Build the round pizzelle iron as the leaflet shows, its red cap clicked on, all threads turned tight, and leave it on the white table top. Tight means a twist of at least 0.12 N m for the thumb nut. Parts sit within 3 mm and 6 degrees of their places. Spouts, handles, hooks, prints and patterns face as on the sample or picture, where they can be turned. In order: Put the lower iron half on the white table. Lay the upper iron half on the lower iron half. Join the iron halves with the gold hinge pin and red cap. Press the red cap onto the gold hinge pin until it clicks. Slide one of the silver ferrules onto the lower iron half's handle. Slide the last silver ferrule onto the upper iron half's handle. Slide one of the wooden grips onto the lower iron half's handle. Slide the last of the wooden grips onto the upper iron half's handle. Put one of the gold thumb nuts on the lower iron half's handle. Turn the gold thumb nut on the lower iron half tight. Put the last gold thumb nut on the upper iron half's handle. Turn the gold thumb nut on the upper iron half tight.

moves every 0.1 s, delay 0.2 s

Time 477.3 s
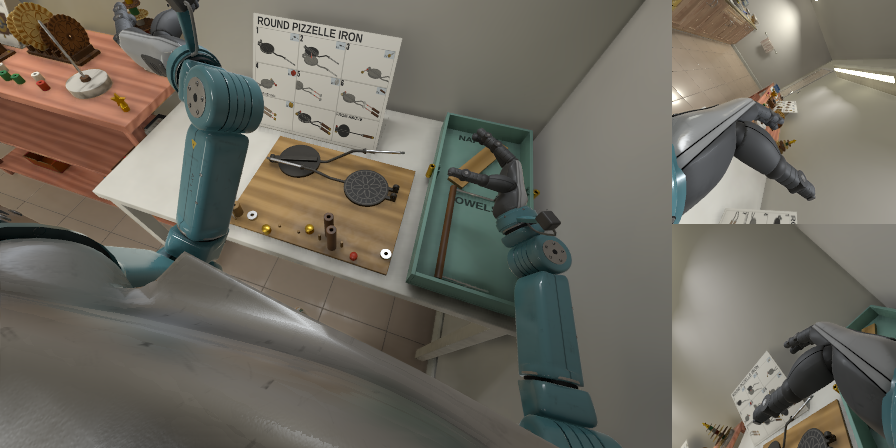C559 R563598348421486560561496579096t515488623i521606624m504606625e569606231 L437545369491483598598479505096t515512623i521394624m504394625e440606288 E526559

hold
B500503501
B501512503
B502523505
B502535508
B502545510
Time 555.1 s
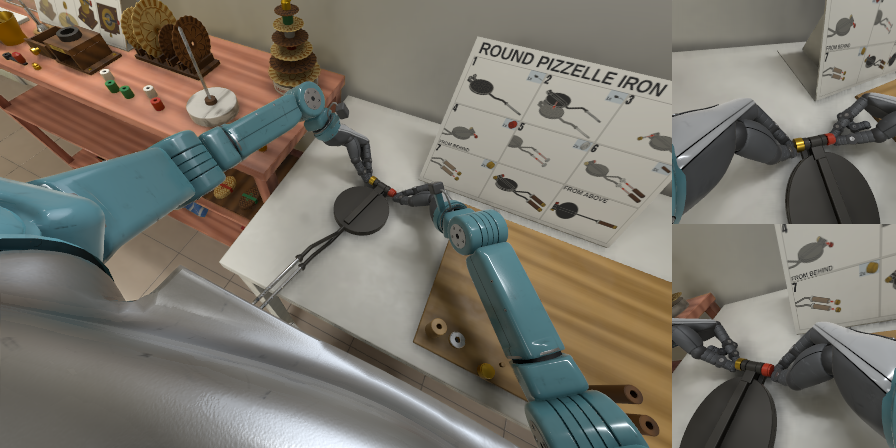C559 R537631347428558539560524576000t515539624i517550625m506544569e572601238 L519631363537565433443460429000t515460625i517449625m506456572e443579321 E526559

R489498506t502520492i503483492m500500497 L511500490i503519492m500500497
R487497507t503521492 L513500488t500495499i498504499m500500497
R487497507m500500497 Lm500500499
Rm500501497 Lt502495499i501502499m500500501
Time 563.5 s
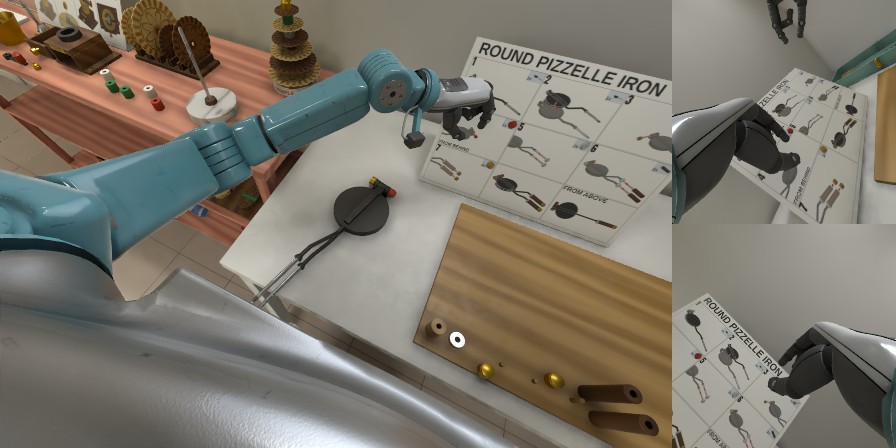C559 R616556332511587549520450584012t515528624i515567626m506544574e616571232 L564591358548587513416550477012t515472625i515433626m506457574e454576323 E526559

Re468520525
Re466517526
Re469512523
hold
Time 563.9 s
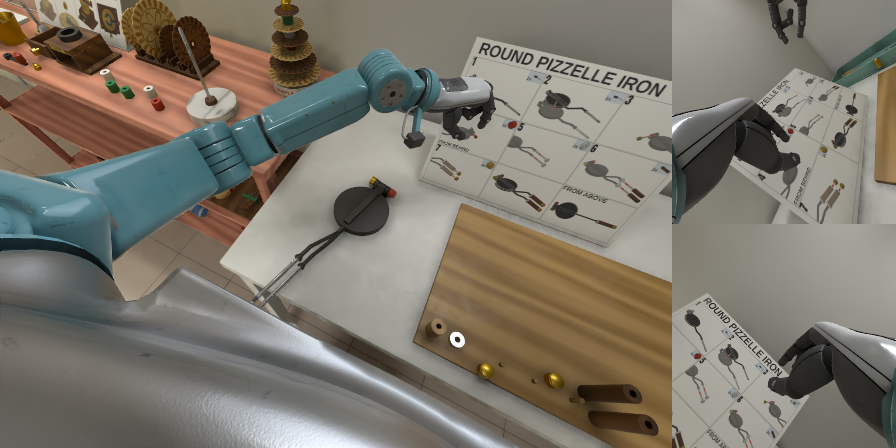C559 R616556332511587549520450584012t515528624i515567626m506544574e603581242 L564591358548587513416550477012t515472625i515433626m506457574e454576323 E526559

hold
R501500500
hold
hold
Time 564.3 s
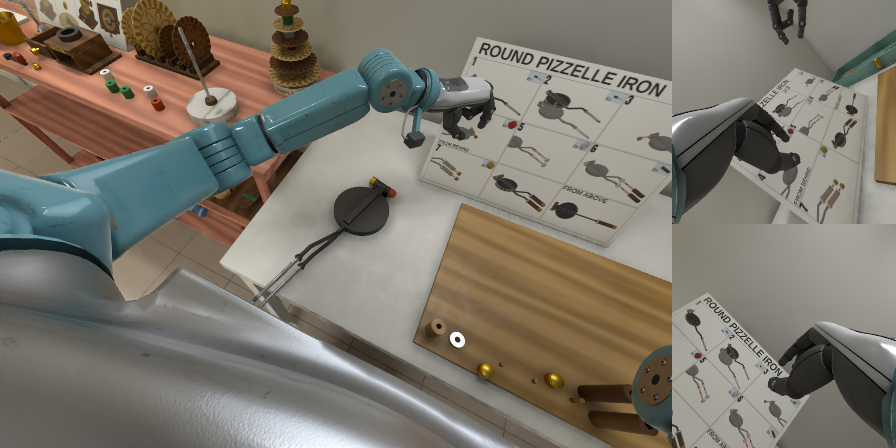C559 R616556332511587549520450584012t515528624i515567626m506544574e595584247 L564591358548587513416550477012t515472625i515433626m506457574e454576323 E526559

hold
B498496500
B494489500
B489481500
B485473500
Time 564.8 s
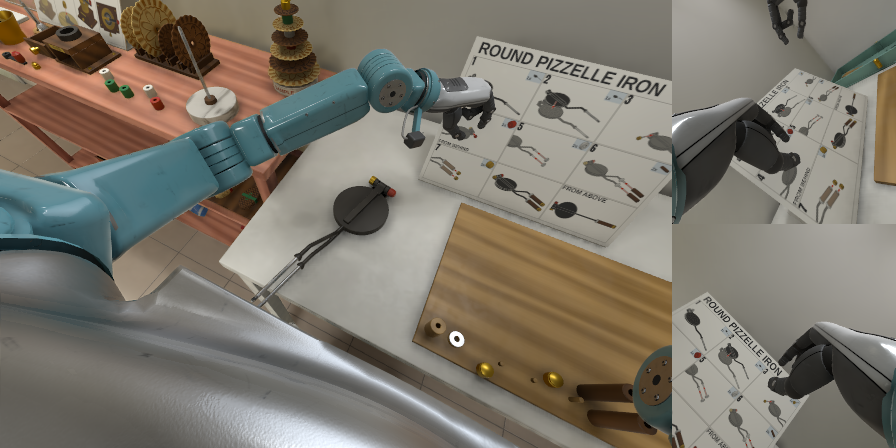C560 R616556332512587548520450584012t515528624i515567626m506544574e596584247 L564591358548586513417550477012t515472625i515433626m506457574e454576323 E526559

B481466500
B478460500
B475455500
B472450500
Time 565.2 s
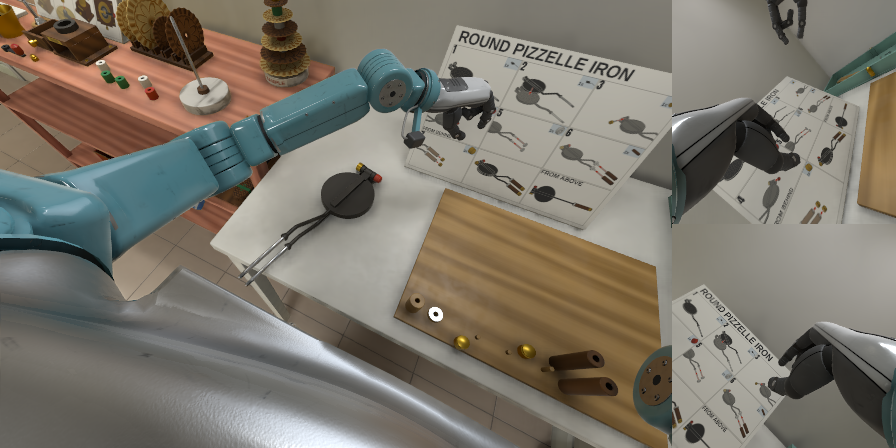C560 R616556333511587548520450584012t515528624i515567626m506544574e594584249 L564591358548586513417550477012t515472625i515433626m506457574e453576325 E526559

B470446501
B469443501
L500500500 B468442500
B468441500
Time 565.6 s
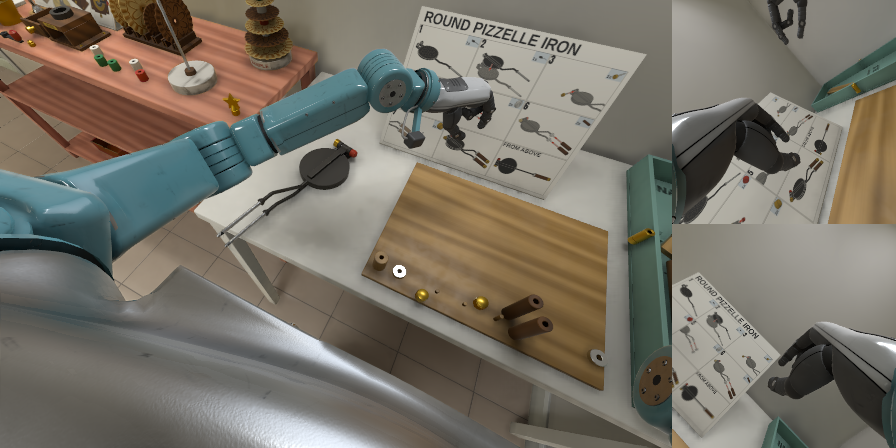C559 R616556333511587549520450584012t515528624i515567626m506544574e596584247 L564591358548586513417550477012t515472625i515433626m506457574e454576323 E526559

B468441500
B468442500
B469445500
B471448500
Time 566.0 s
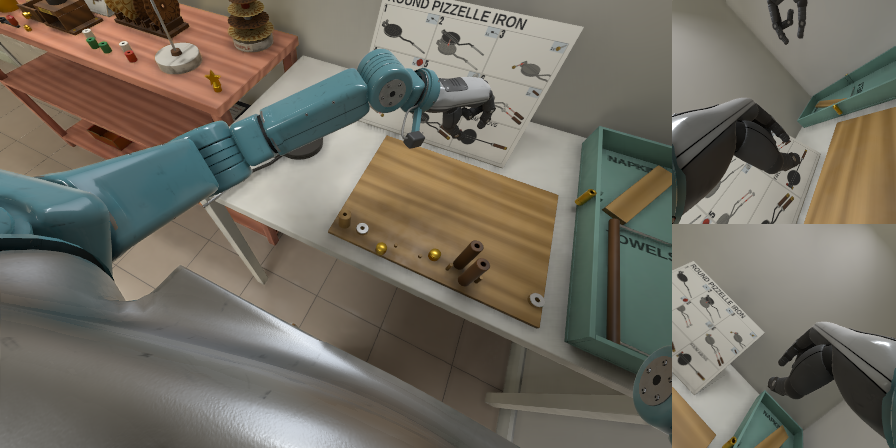C559 R616556333511587549520450584012t515528624i515567626m506544574e594584250 L564591358548587513416550477012t515472625i515433626m506457574e452576326 E526559

B474453500
B477458501
B480464501
B483470500
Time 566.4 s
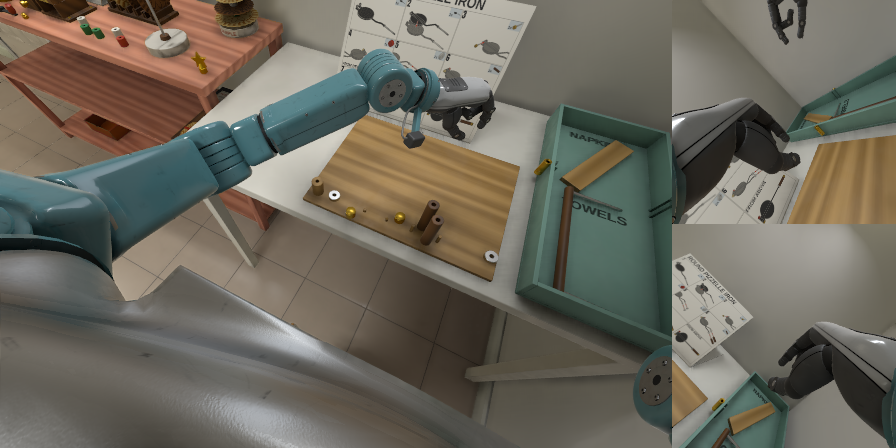C559 R616556333511587549520450584012t515528624i515567626m506544574e594584250 L564591358548587513416550477012t515472625i515433626m506457574e452576325 E526559

B487477500
B492484500
B496492500
hold
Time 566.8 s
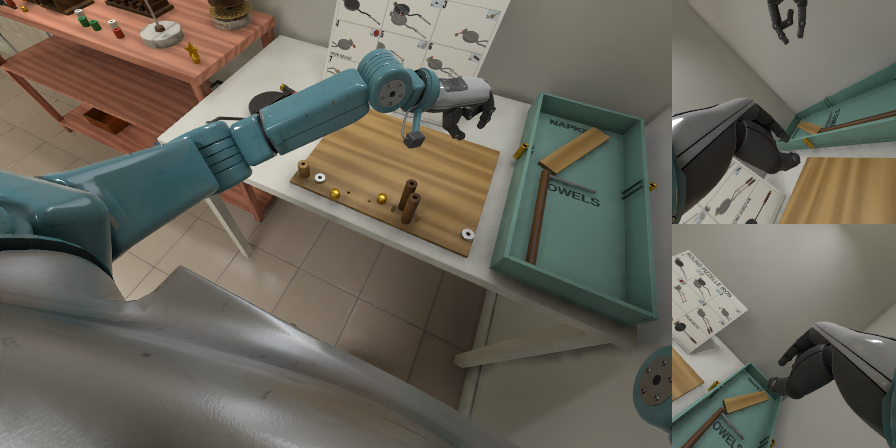C559 R616556333511587549520450584012t515528624i515567626m506544574e595584249 L564591358548587513416550477012t515472625i515433626m506457574e453576324 E526559

hold
hold
hold
hold
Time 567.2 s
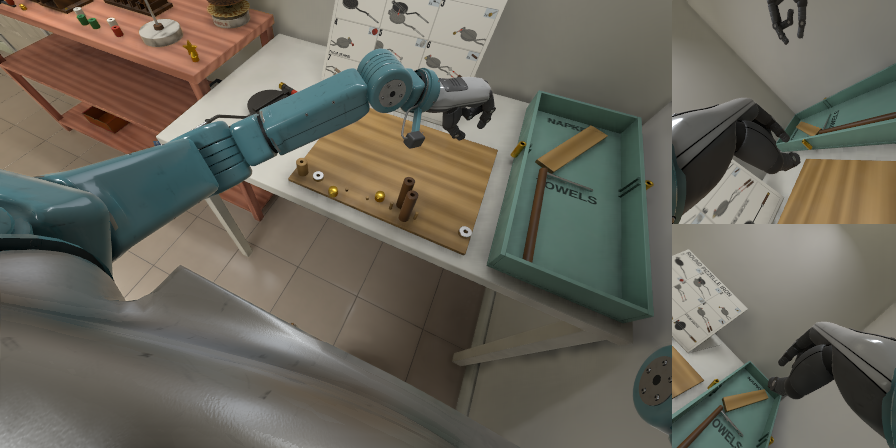C560 R616556333511587549520450584012t515528624i515567626m506544574e596584247 L564591358548587513417550477012t515472625i515433626m506457574e455576323 E526559

R500504500e505502497 L500504500e501506499
R500511501e512508493 L500512500e503517497
R501519501e517514492 L501519500e504527497
R501520501e517516493 L500519501e504529499
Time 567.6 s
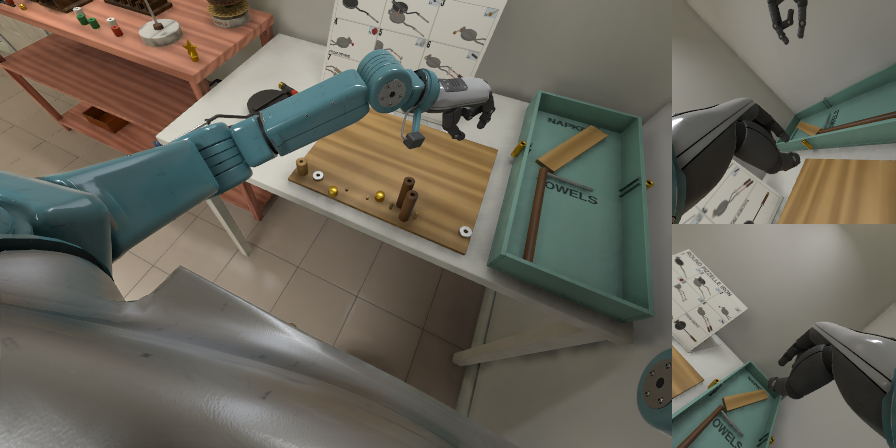C559 R616556332511587549520450584012t515528624i515567626m506544574e596583247 L564591358548586513417550477012t515472625i515433626m506457574e454576323 E526559

R500514500e516511493 L500514501e503524499
R499504499e513502493 L500504499e503513498
R499499498e507498495
hold
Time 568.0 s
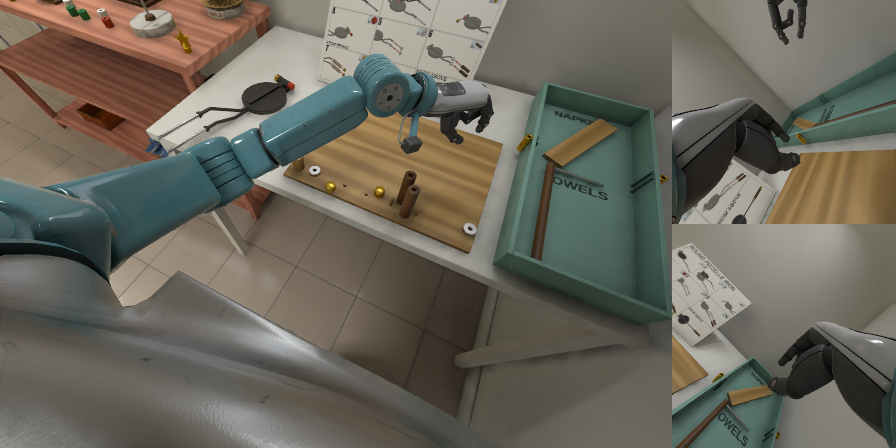C560 R614556330512587549520450584012t515528624i515567626m506544574e602582240 L562591355548587513417550477012t515472625i515433626m506457574e454580319 E526559

hold
hold
hold
L500499500t500505500i500495500
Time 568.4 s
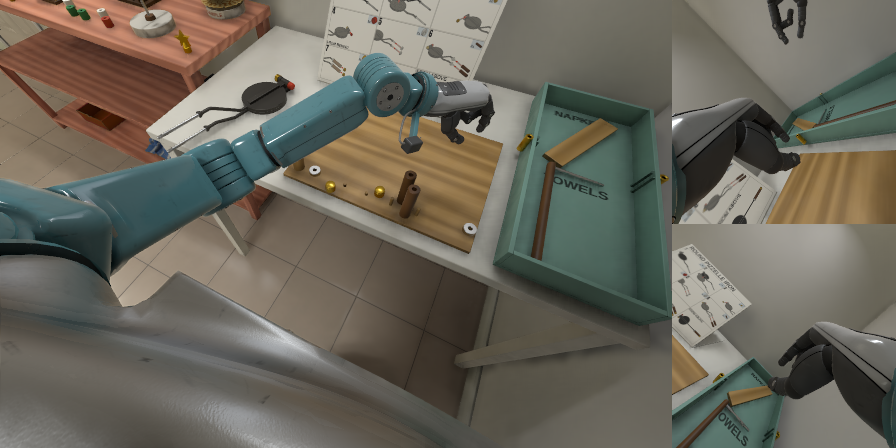C559 R614556330511587549520450584012t515528624i515567626m506544574e604581239 L563591355548587513416550477012t515472625i515433626m506457574e455581319 E526559

Lt500511500i500489500
L500499500t500516500i500484500
L500499500t500515500i500485500
Li500491500
hold
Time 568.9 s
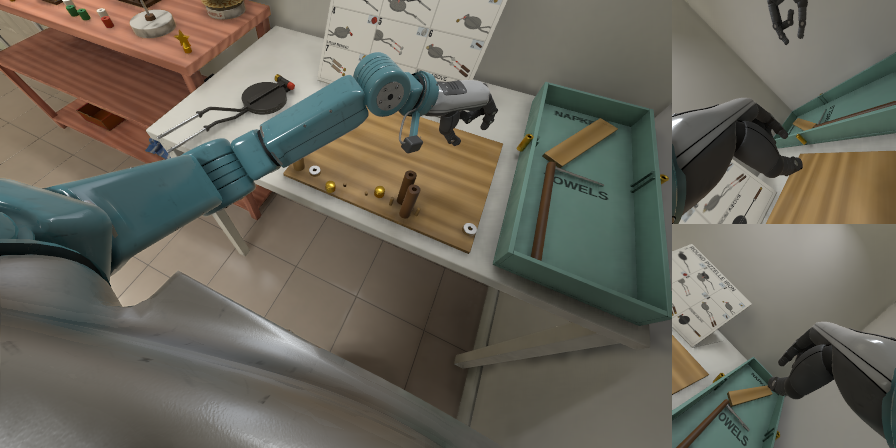C559 R614556330511587549520450584012t515528624i515567626m506544574e604581240 L563591355548587513416550477027t515482625i515423626m506457574e455581319 E526559

hold
L498501500
L490506501500499503500i500501500e495505497
L475513503501496507500e489512492
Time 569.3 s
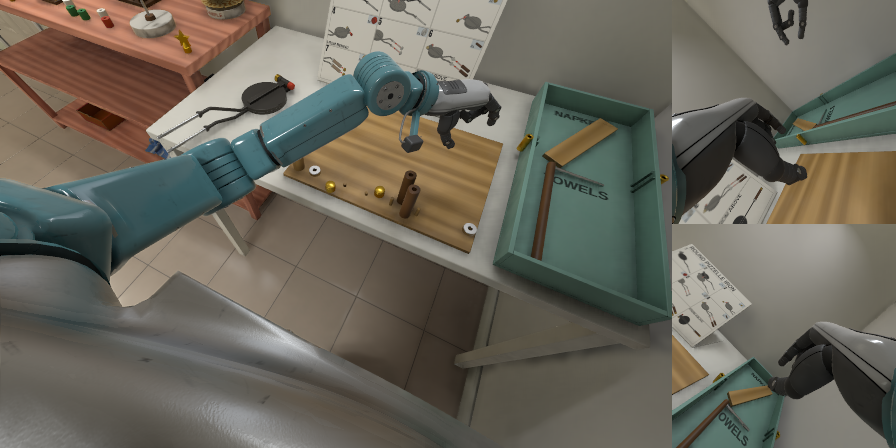C559 R614556330511587549520450584012t515528624i515567626m506544574e604581240 L563590355548587513416550477041t515491625i515414626m506457574e455581319 E526559

L457521506502493512500e481519486
L438527509502489516500e474523480
L421530512502485520500e468525475
L408529512502481523500e465523472
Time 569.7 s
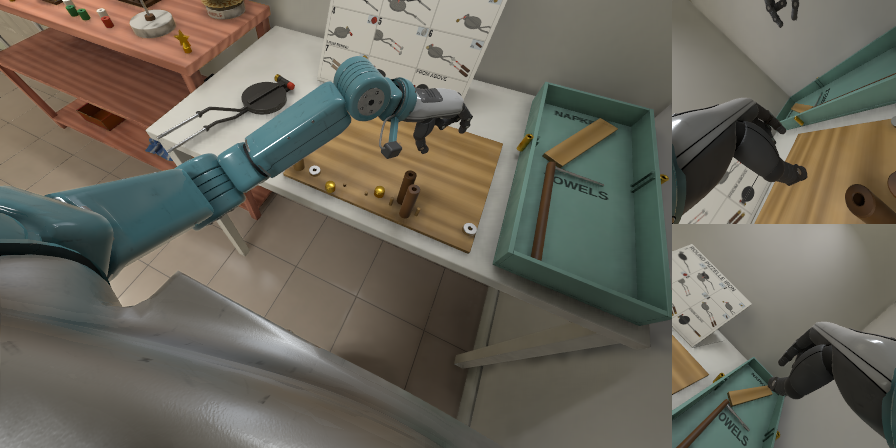C559 R614556330511587549520450584012t515528624i515567626m506544574e604581240 L549597357536592518413540472041t515492625i515415626m506457574e450585316 E526559

L401525509501478524500e465519472
L404518504501478523500e468514473
L419511500500480519500e475510478
L442505497500485514500e483506485
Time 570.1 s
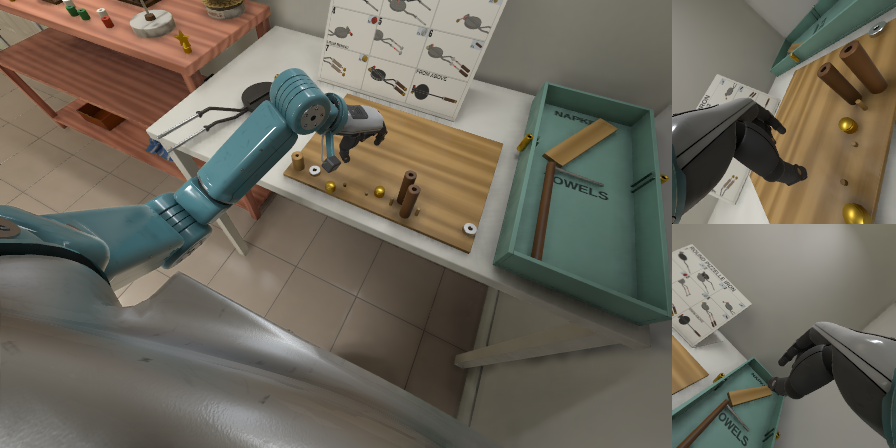C559 R614556330511587549520450584012t515528624i515567626m506544574e604581240 L508608361500597525416513448041t515492625i515415626m506457574e436595304 E526559

L469502498500492508500e492503493
hold
L499500500
hold
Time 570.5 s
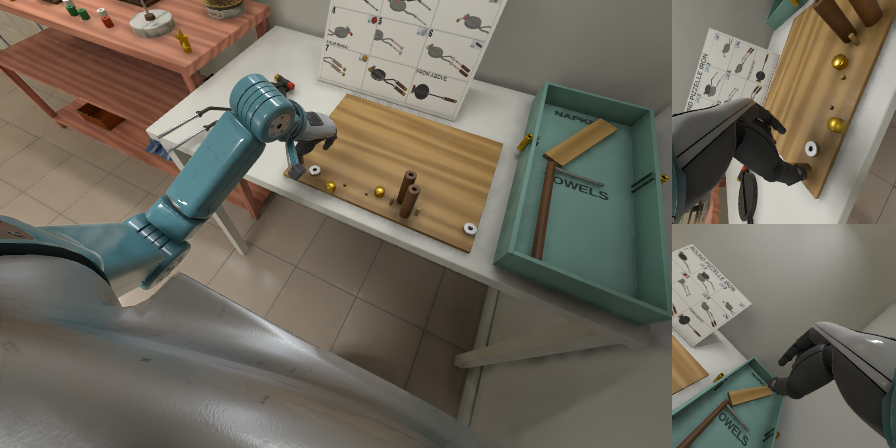C559 R614556330511587549520450584012t515528624i515567626m506544574e604581240 L487610360480595523425501434041t515492625i515415626m506457574e427598297 E526559

hold
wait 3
L501505499505500504500t500496500i500504500
L503511499510500509500t500491500i500509500
L503513498512500511500t500497500i500503500
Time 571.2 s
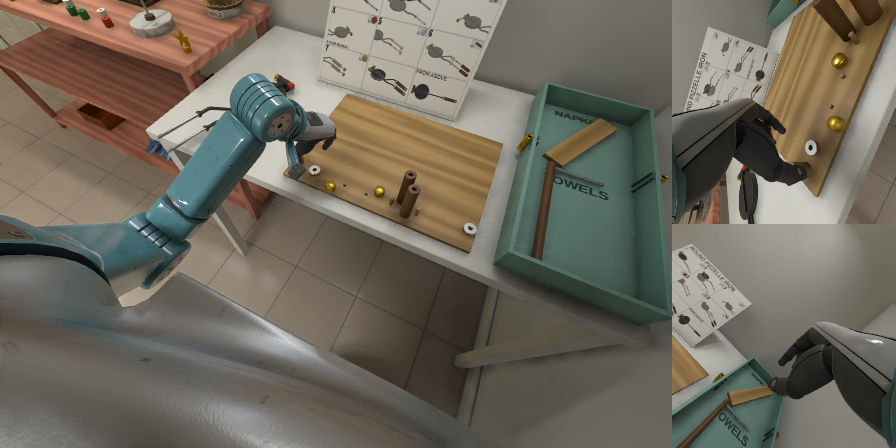C559 R614556330511587549520450584012t515528624i515567626m506544574e604581240 L487610360480595523425500434041t515492625i515415626m506457574e428598297 E526559

L503513498512500511500t500501500
L503513498512500510500t500498500i500502500
L503513498512500510500
L502514498511500510500t500496500
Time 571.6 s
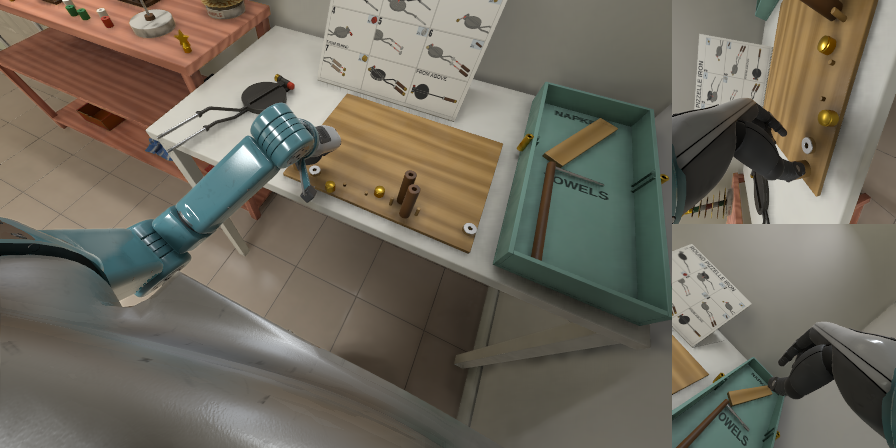C559 R614556330511587549520450584012t515528624i515567626m506544574e604581240 L488615360466586538425500434034t515487625i515420626m506457574e428600294 E526559

L502514498510500508500t500494499i500507499m500500499
L501513499506500505500t500499499i500501499m500500501
L501512500i500499500m500500501
L500508500
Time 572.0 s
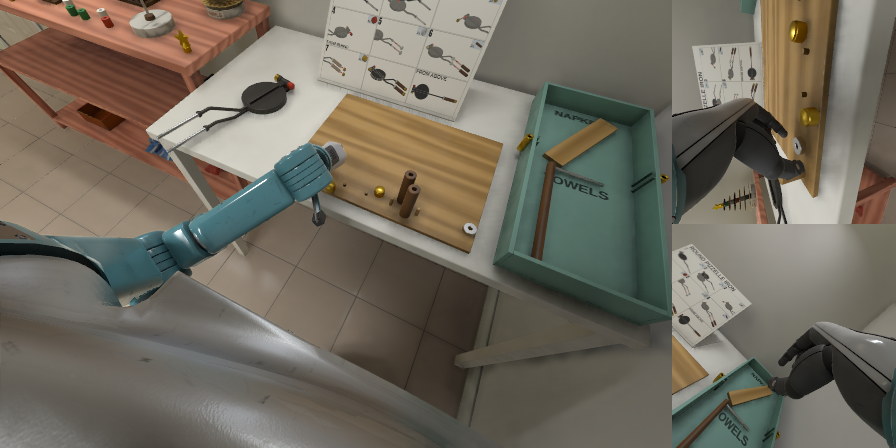C559 R614556330511587549520450584012t515528624i515567626m506544574e604581240 L488620360455574551425500434027t515483625i515424626m506457574e428601291 E526559

hold
Lt501500501
hold
hold
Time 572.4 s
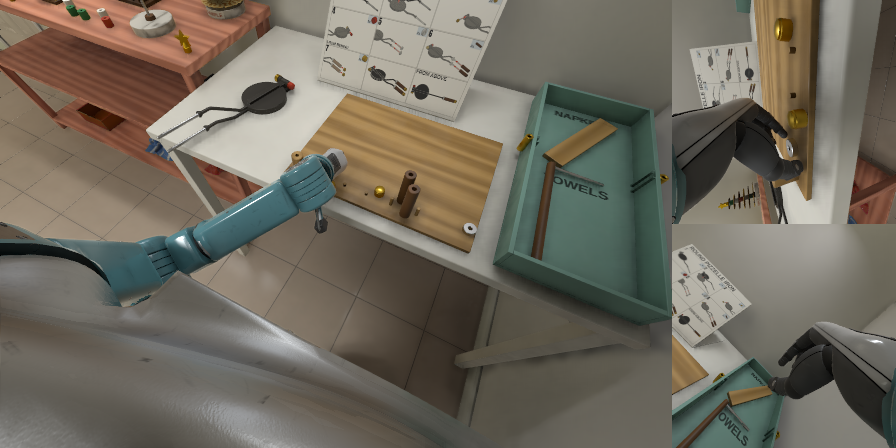C559 R614556330511587549520450584012t515528624i515567626m506544574e604581240 L488623360454572552425500434027t514483624i515424625m506457575e429602290 E526559

Lt501495500i500506500
Lt501489500i500512500
Lt501487500i500513500
Lt501488500i501513500
Lt501495499i501509499
Li501507498m500500499
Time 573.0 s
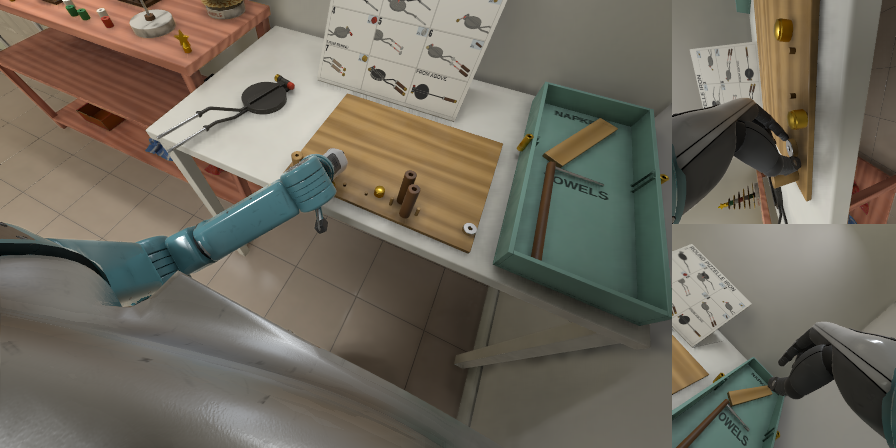C559 R614556330511587549520450584012t515528624i515567626m506544574e604581240 L488623360454572552425500434015t514475625i514431626m506457575e429602290 E526559

Lt502493497i502512496m500500498
Lt502487496i503516495m500500497
Lt502485496i503516495m500500497
Lm500500497
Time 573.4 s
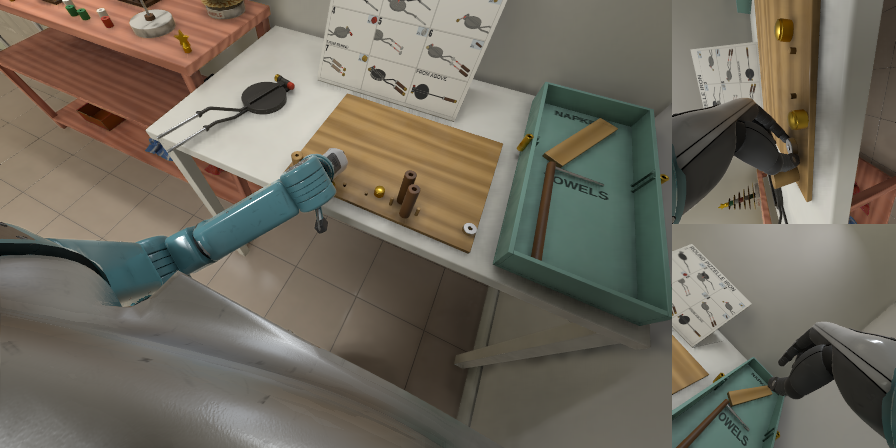C559 R614556330511587549520450584012t515528624i515567626m506544574e604581240 L489623360454572553425501434011t514472624i515435626m506456574e428602290 E526559

Lm500500497
Lm500500497
hold
L499501499m500500497
